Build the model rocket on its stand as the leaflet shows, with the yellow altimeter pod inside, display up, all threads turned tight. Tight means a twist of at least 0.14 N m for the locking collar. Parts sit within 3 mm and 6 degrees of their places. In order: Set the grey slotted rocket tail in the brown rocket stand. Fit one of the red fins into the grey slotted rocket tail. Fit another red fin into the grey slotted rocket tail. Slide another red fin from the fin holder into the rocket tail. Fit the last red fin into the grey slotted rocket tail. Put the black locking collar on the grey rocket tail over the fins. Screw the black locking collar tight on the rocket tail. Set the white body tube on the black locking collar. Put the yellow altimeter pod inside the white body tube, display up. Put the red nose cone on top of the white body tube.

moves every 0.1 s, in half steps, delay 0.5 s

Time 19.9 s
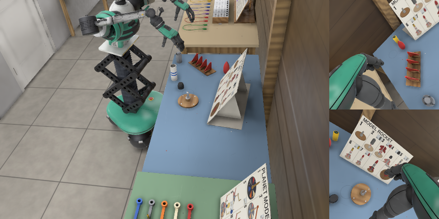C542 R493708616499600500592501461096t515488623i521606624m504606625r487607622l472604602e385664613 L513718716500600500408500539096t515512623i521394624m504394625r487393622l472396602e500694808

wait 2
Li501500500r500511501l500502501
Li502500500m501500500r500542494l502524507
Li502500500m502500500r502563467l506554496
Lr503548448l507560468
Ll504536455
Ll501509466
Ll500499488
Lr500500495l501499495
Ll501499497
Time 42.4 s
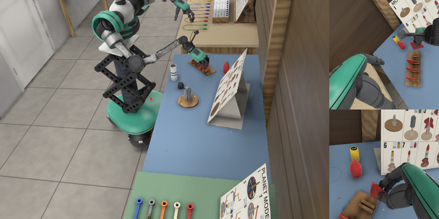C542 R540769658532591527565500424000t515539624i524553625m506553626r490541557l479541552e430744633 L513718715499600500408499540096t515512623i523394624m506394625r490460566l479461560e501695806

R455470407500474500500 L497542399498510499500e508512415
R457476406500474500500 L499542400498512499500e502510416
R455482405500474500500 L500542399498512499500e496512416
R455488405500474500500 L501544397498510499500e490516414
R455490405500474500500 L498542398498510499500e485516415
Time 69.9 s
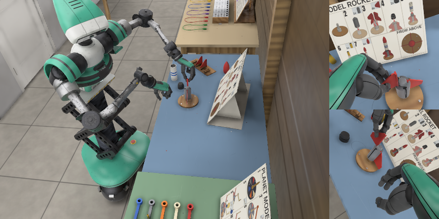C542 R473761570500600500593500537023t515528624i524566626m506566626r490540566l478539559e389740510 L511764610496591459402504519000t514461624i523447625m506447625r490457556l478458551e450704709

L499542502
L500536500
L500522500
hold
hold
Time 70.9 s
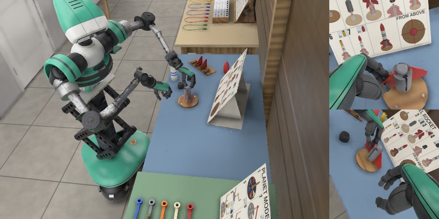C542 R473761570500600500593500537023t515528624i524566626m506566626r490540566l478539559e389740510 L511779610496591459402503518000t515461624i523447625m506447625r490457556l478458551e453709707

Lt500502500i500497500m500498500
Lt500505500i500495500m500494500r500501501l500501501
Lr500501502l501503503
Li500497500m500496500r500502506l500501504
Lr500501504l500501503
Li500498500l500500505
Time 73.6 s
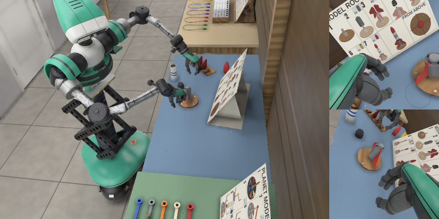C542 R491762555500600501562500578023t515528624i524566626m506566626r490540566l478539559e399731514 L521767635498599486411504544023t515472624i524434625m506434625r490460566l479461560e444699714

L530512576522524482500
L530512576520524480500
L528512578520524480500
L527512576519524482500
L523512568518524483500
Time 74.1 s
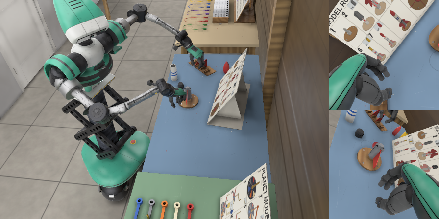C542 R491762555500600500562500578023t515528624i524566626m506566626r490540566l478539559e399731514 L530770656510599506424504565023t515472624i524434625m506434625r490460566l479461560e441697716

L522508557515520487500
L513506533509510492500
L504502511504504495500
hold
hold
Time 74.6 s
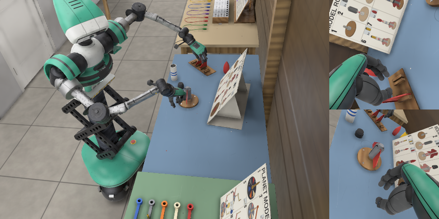C542 R491762555500600500562500578023t515528624i524566626m506566626r490540566l478539559e399731514 L538773677529594519441502581023t515472624i524434625m506434625r490460566l479461560e439696717

hold
hold
L502516501
L503534502500498500500
L502540501
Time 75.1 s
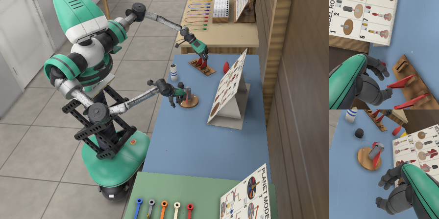C542 R491762554500600500562500578023t515528624i524566626m506566626r490540566l478539559e399731514 L541774683536590522447500585023t515472624i524434625m506434625r490460566l479461560e439696717

L502538501
L500536500
L500532500500500500500
L500520500
hold
hold
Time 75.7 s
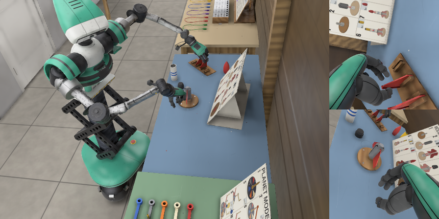C542 R491762555500600500562500578023t515528624i524566626m506566626r490540566l478539559e399731514 L541781684536591523447500585023t515472624i524434625m506434625r490460566l479461560e442699715

hold
hold
Lt500498500m500502500
Lt500496500i500503500m500505500
hold
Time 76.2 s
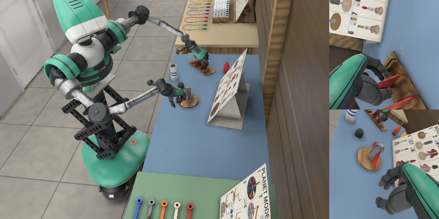C542 R491762555500600500562500578023t515528624i524566626m506566626r490540566l478539559e399731514 L542787684536591523447500585023t515472624i524434625m506434625r490460566l479461560e443700714

Lt500497501i500503501m500505500
Lt500497501i500503501m500505500
Lt500496500i500504500m500505500
Lt500494500i500506500m500505500
Lt500494500i500506500m500505500
Lt500495500i500505500m500505500
Lt500494500i500506500
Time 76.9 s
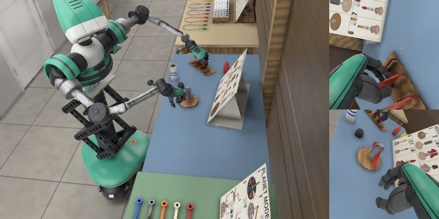C542 R491762555500600500562500578023t515528624i524566626m506566626r490540566l478539559e399731514 L542787684536591523447500585013t515468625i524438626m506441625r490460566l479461560e443700714

Lt501496498i500502499m500501498
Lt501492496i499503498m500503497r500500498l500500498
Lt501488495i498504497m500506497r500500497l500500497
hold
L498496499t501490497r500500497l501500497
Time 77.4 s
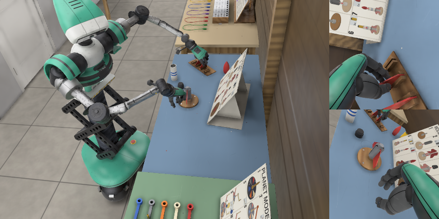C542 R491762555500600500562500578023t515528624i524566626m506566626r490540566l478539559e399731514 L542787684536591523447500585000t515462625i524446626m506447626r490460566l479461560e443700714

L498484499r500500497
L499472502l501499498
L500464500i500504499r499500497l500500498
L496464495
L489466481500504500500m499505497r500499497l500500498
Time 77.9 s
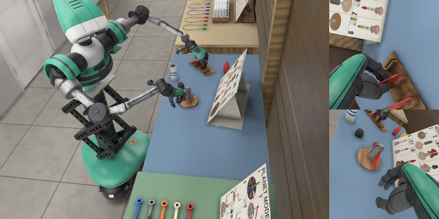C542 R491762555500600500562500578023t515528624i524566626m506566626r490540566l478539559e399731514 L542786684536591523447500585000t515460624i523446625m507447625r491460562l479461556e443700715

L481470465500510500500e485496509
L468472443500516500500
L458472424500520500500r499499499l500499499
L450474414500522503500
L452474412499524502500
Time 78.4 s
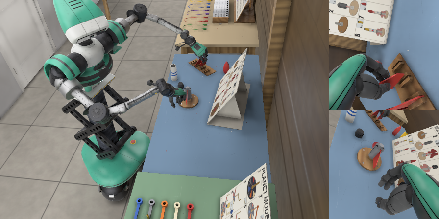C542 R491762555500600500562500578023t515528624i524566626m506566626r490540566l478539559e399731514 L541778682536591522448500585000t515460624i524446625m506447625r490460558l479460553e440697716

L452474412500524500500r500498499l500499499
L452474412500524500500
L452474412499524502500
L452474412499524502500
L452474412500522500500
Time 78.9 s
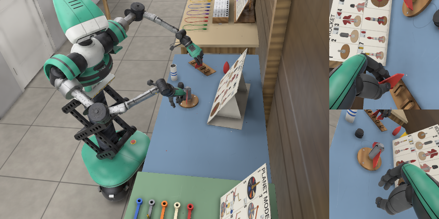C542 R491762554500600500562500578023t515528624i524566626m506566626r490540566l478539559e399731514 L530771662539591515464500593000t515460624i524446625m506447625r490458556l478459552e437695718

L452474412500522500500
L450474414499524502500
L450474414499524502500
L452474412500524500500
L453476413500524500500
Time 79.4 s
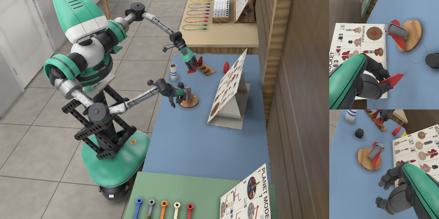C542 R491762555500600500562500578023t515528624i524566626m506566626r490540566l478539559e399731514 L517764638542591507485500599000t515460624i524446625m506447625r490457556l478458551e439696717

L454480416499522502500
L459488423500520500500
L472512451498514499500
L489532479
L496528495
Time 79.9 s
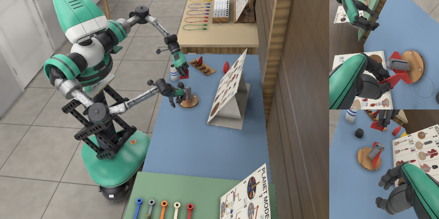C542 R491762555500600500562500578023t515528624i524566626m506566626r490540566l478539559e399731514 L504757614542591497508499600000t515460624i524446625m506447625r490457556l478458551e447701712

hold
hold
hold
L506504499500510500500
L511508499500520500500
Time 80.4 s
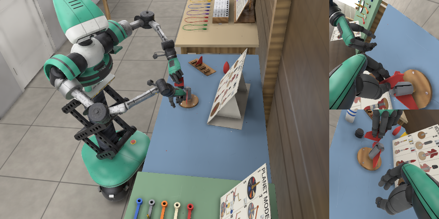C542 R491762555500600500562500578023t515528624i524566626m506566626r490540566l478539559e399731514 L498760602542591492518500598000t515460624i524446625m506447625r490457556l478458551e453706706

L511510499499516502500
L507510501499508502500
hold
hold
hold
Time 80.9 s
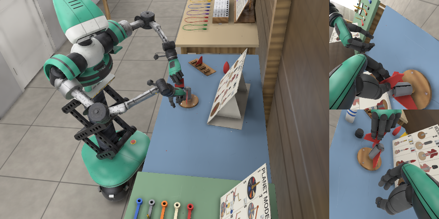C542 R491762555500600500562500578023t515528624i524566626m506566626r490540566l478539559e399731514 L499761601541591489525500597000t515460624i524446625m506447625r490457556l478458551e454707706

hold
L500500497503498500500
L500502497
hold
hold
L500502500
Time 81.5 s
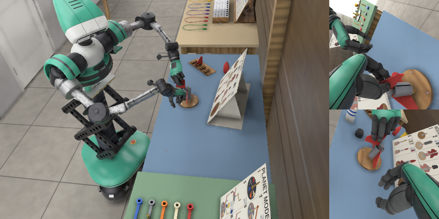C542 R491762555500600500562500578023t515528624i524566626m506566626r490540566l478539559e399731514 L500763601540591487528501596000t515460624i524446625m506447625r490457556l478458551e454708705

L500504500
L500506500
L499504502
L499502502
L500500500
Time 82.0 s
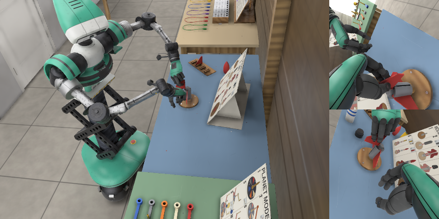C542 R491762555500600500562500578023t515528624i524566626m506566626r490540566l478539559e399731514 L500763601540591489527500596000t515460624i524446625m506447625r490457556l478458551e455708705

hold
hold
L500508500498500499500
L499518502
L499528502
L500536500
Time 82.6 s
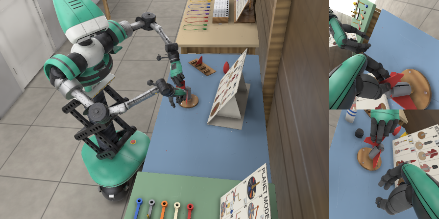C542 R491762555500600500562500578023t515528624i524566626m506566626r490540566l478539559e399731514 L500764601540591489528500596000t515460624i524446625m506447625r490457556l478458551e455708705

L500542500500502500500e506506492
L500540500
L500538500
L499538502
L500522500t500490497i499505498
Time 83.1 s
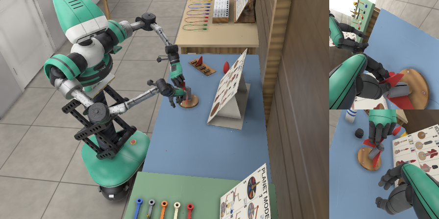C542 R491762555500600500562500578023t515528624i524566626m506566626r490540566l478539559e399731514 L500769601541591488527500596000t515460624i524446625m506447625r490457556l478458551e455710704

hold
L500500500
hold
Lt500493497i499504498m500503498
Lt500498499i500501499m500501499
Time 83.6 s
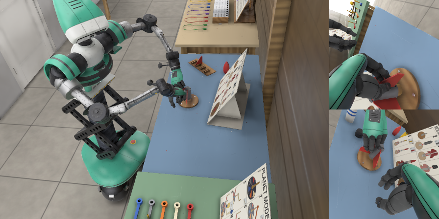C542 R491762555500600500562500578023t515528624i524566626m506566626r490540566l478539559e399731514 L499780601540591488528500596000t515460624i524446625m506447625r490457556l478458551e456712703

Lt500501500i500499500m500499500
Lt500501500i500499500m500499500
Lt500502500i500498500m500498500
Lt500502500i500497500m500497500
Lt500505500i500494500m500494500r500501501l500501501
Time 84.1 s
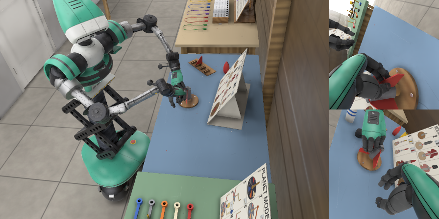C542 R491762555500600500562500578023t515528624i524566626m506566626r490540566l478539559e399731514 L500780601541591488528500596000t515461624i524445625m506447625r490457556l478458551e456712703

Lr500501502
Lr500502506l501502505
Lr500501504l501501504
Lm500499500r500501506l501502504
Lr500501505l500500504
Lt500501500r500501503
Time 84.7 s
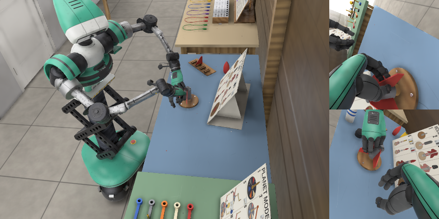C542 R491762555500600500562500578023t515528624i524566626m506566626r490540566l478539559e399731514 L500780601541591488528500596011t515466624i524439625m506440625r490458557l478459552e456712703

Lr500500502l500500502
hold
L500494500t500504500i500497500m500496500
L500472500t500504500i500496500m500495500
L500448500
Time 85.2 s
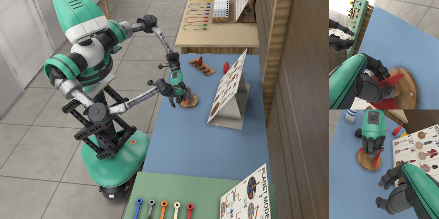C542 R491762555500600500562500578023t515528624i524566626m506566626r490540566l478539559e399731514 L500780601541591488528500596014t515467624i524438625m506439625r490460565l478461559e456712703

L499436502500498500500
L499436504499494502500
L505452514496482505500
L510474523495472506500
L511490529494466508500
L511500529494464508500
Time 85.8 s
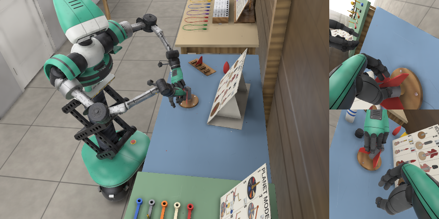C542 R491762555500600500562500578023t515528624i524566626m506566626r490540566l478539559e399731514 L500772601541591488528500596022t515472624i524435625m506434625r490460566l478461559e455709704

L511502529494462508500
L512502530492462507500
L512502530494464505500
L511504529495464506500
L512504530494462508500
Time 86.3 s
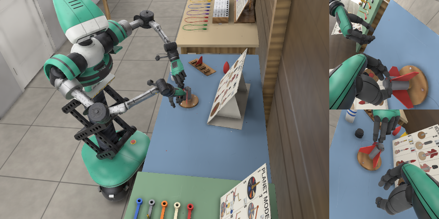C542 R491762555500600500562500578023t515528624i524566626m506566626r490540566l478539559e399731514 L502764607538592493506505600022t515472624i524434625m506434625r490460566l478461559e451705709

L512502530494462508500
L512502530494464508500
L512502530494464508500
L512502530494464508500
L512502530495462506500
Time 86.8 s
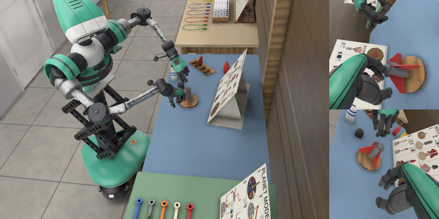C542 R491762555500600500562500578023t515528624i524566626m506566626r490540566l478539559e399731514 L505765615533594500471510595023t515472624i524434625m506434625r490460566l478461559e446701712

L512502527494462505500
L514502528494464505500
L512502530495464506500
L511502531495464506500
L512502530494464505500
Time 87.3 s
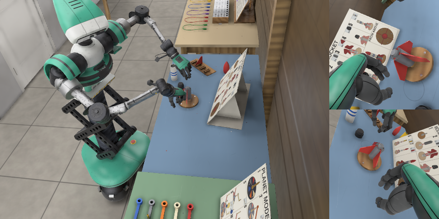C542 R491762555500600500562500578023t515528624i524566626m506566626r490540566l478539559e399731514 L508766623525597505440512579023t515472624i524434625m506434625r490460566l478461559e444699714

L512502530494462505500
L512502530495462504500
L512502530493464502500
L511502531493464502500
L511502531493464502500
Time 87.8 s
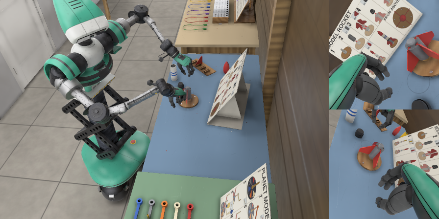C542 R491762555500600500562500578023t515528624i524566626m506566626r490540566l478539559e399731514 L511767631518598506416512553023t515472624i524434625m506434625r490460566l478461559e443699714

L512502530494464501500
L512504530494464501500
L511504531494464501500
L511502531493464499500
L511502531493464499500
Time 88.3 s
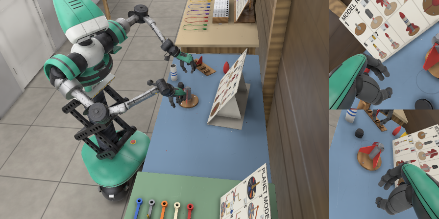C542 R491762555500600500562500578023t515528624i524566626m506566626r490540566l478539559e399731514 L514767640512599505403511520023t515472624i524434625m506434625r490460566l478461559e443699714

L511502531494464498500
L510502530494464498500
L510502530494464498500
L511504531492464497500
L511504531494464495500
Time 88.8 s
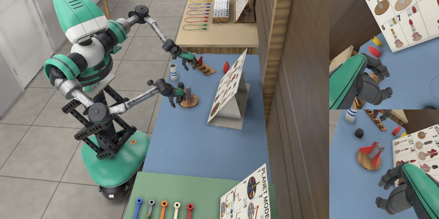C542 R491762555500600500562500578023t515528624i524566626m506566626r490540566l478539559e399731514 L518768648511599502402511485023t515472624i524434625m506434625r490460566l478461559e444699714

L510502530494464495500
L511502529494464495500
L511502529495464494500
L510502530495464494500
L510502530495464494500
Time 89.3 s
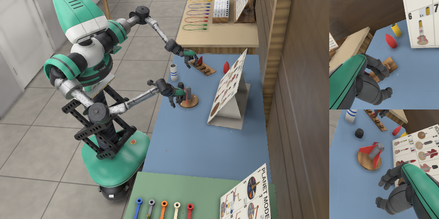C542 R491762555500600500562500578023t515528624i524566626m506566626r490540566l478539559e399731514 L521769657513599500413511452023t515472624i524434625m506434625r490460566l478461559e446701713

L510504530495464494500
L510504530495464491500
L510502530495462491500
L510502530496462492500
L511504529496464492500
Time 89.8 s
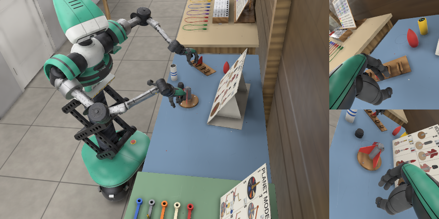C542 R491762555500600500562500578023t515528624i524566626m506566626r490540566l478539559e399731514 L524770665519598499435512425023t515472624i524434625m506434625r490460566l478461559e448703711

L511504529496464492500
L510502530496464492500
L510502530497464490500e514504488
L511504529497464490500
L512502527496464492500
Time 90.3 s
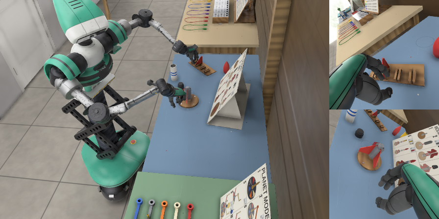C542 R491762555500600500562500578023t515528624i524566626m506566626r490540566l478539559e399731514 L527771673526596503466512407023t515472624i524434625m506434625r490460566l478461559e450706709

L511504529496464492500
L511502529495462491500
L510502530495462491500
L511502529496464492500
L511502529496464492500
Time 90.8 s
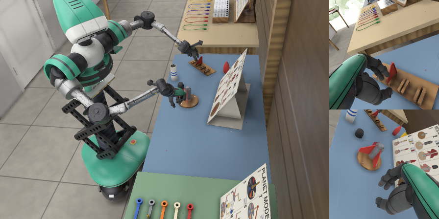C542 R491762555500600500562500578023t515528624i524566626m506566626r490540566l478539559e399731514 L530772681532594509500510400023t515472624i524434625m506434625r490460566l478461559e454708706

L509504527496464492500
L509502527497466490500
L505500516499480494500
L501500506
L500500500500500500500
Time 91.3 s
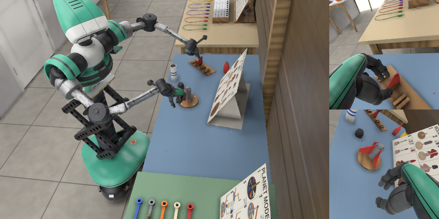C542 R491762555500600500562500578023t515528624i524566626m506566626r490540566l478539559e399731514 L533773689535592517535504406023t515472624i524434625m506434625r490460566l478461559e457710702

hold
L500502500
L498516499
L497532498500498500500
L497540498
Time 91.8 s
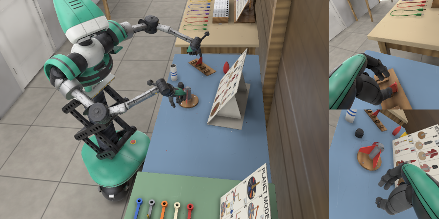C542 R491762554500600500562500578023t515528624i524566626m506566626r490540566l478539559e399731514 L535774694536591523552500415023t515472624i524434625m506434625r490460566l478461559e459712700

L498538499
L498536499
L500532500
L500520500
hold
hold
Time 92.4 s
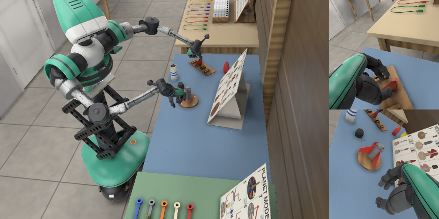C542 R491762555500600500562500578023t515528624i524566626m506566626r490540566l478539559e399731514 L534781694535591523553501415023t515472624i524434625m506434625r490460566l478461559e460715698

L498498499
Lt500497500i500502500m500502500
Lt500495500i500504500m500504500
hold
Lt500496500i500504500m500504500
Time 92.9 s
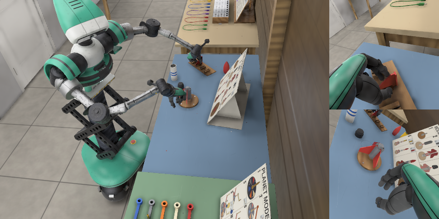C542 R491762555500600500562500578023t515528624i524566626m506566626r490540566l478539559e399731514 L534786694536591523553500415023t515472624i524434625m506434625r490460566l478461559e460716697

Lt500496500i500504500m500504500
Lt500496500i500504500m500504500
Lt500496500i500504500m500504500
Lt500496500i500504500m500504500
Lt500496500i500504500m500504500
Lt500496500i499505500m500504500
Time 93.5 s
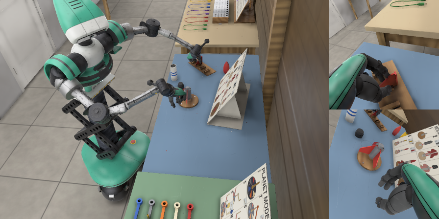C542 R491762555500600500562500578023t515528624i524566626m506566626r490540566l478539559e399731514 L534786694536591523553500415011t515465624i524440625m506440625r490460566l478461559e460716697

Lt500501500i499505500m500502500
Lt501496498i499501499m500501499
Lt501490496i499502498m500502498r500500498l501499498
Lt501486495i499502498m500503498r500500497
Lt501489496i499504498m500504498r500500497l501499497
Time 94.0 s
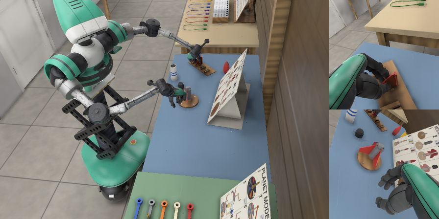C542 R491762555500600500562500578023t515528624i524566626m506566626r490540566l478539559e399731514 L534786694536591523553500415001t515461625i524446626m506445625r490460566l478461559e460716697

Li499505498r500500497
L500498500t501491497r500500497l500500498e494516501
Lr500500497l500500498e489528501
L500500500e490530500
Lr500499497l500499498e490530497
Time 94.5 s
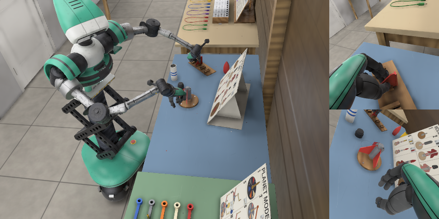C542 R491762555500600500562500578023t515528624i524566626m506566626r490540566l478539559e399731514 L534786694536591523553500415000t515459624i524445625m506445625r490460563l479460557e460716697

Le488532496
L500498500r500499498l500499498e488534496
Le488538493
L501500498m499505498r499499498l500499498e486540489
Le485540486
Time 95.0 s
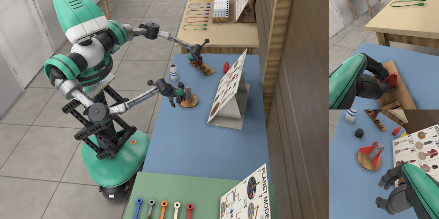C542 R491762555500600500562500578023t515528624i524566626m506566626r490540566l478539559e399731514 L534786693535591523553500415000t515459624i524446625m507445625r490459559l479460554e458723697

Le485544483
Le485546481
L501498498501500498500e486544476
Le484544472
Le484542468
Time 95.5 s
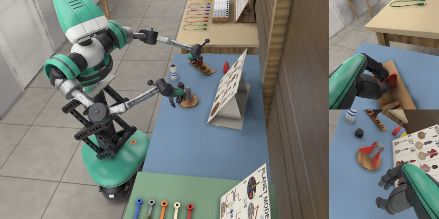C542 R491762554500600500562500578023t515528624i524566626m506566626r490540566l478539559e399731514 L534786694535591522553500415000t515459624i524446625m506445625r490458556l478458551e455733694

Le481554455
L497502500500500500500e484548455
L500500500e489538456
Le490534451
Le491532450
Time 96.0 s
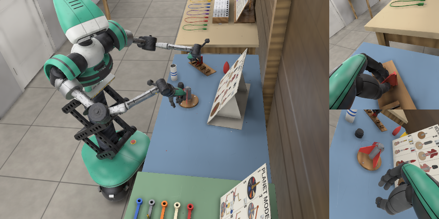C542 R491762555500600500562500578023t515528624i524566626m506566626r490540566l478539559e399731514 L535786694536591522553500415000t515459624i524446625m506445625r490458556l478458551e452744688

Le493528447
Le494524445
Le497520442
Le497516439
L500498500e498512438
